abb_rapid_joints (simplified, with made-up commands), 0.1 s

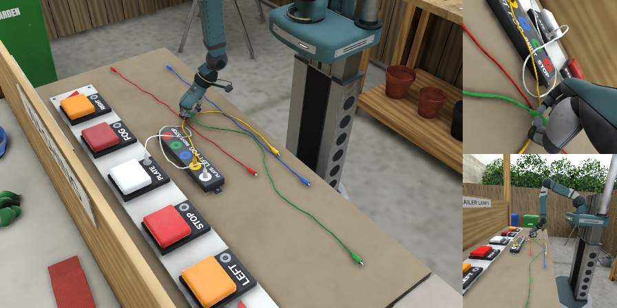R joints 15 58 127 -41 -24, 470 -111 20, -4 -25 -97, 100 7 -6, 0, tips 18 34 107, 19 54 110, 7 44 64. Torso joints 778. Base. Camera 1110 1033 1005, -43 -60 -67, -81 59 0
MoveAbsJ [15.1,58.3,126.5,-41.1,-24.4], v10, fine, tool0;
g_MoveTo 0.1;
Set_thumb [18.0,33.7,107.1];
Set_index [18.6,53.9,109.9];
Set_middle [6.7,43.6,63.8];
Set_torso [778.5];
Set_base [0.0,0.0,0.0];

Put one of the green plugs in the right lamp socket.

MoveAbsJ [17.7,53.1,130.7,-42.9,-18.2], v300, fine, tool0;
g_MoveTo 0.0;
Set_thumb [19.0,46.7,99.1];
Set_index [22.6,36.9,97.9];
Set_middle [6.7,44.4,62.5];
